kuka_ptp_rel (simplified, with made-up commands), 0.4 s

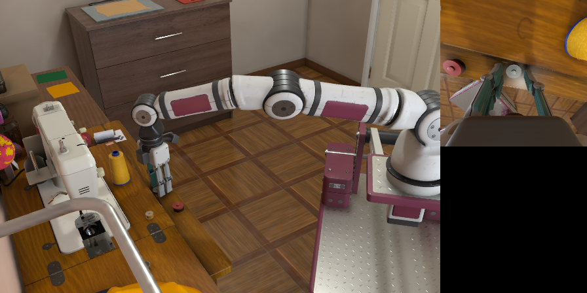R joints 71 71 -19 33 18 77 -50, 521 -710 19, -1 0 -100, -51 -86 1, 42. Torso joints 254. Camera 1448 -226 795, -80 -25 -54, -27 96 -5

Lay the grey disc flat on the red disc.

PTP_REL {A1 0.05, A2 0.30, A3 0.00, A4 -0.48, A5 -0.01, A6 0.24, A7 0.09}
GRIP(1.7)
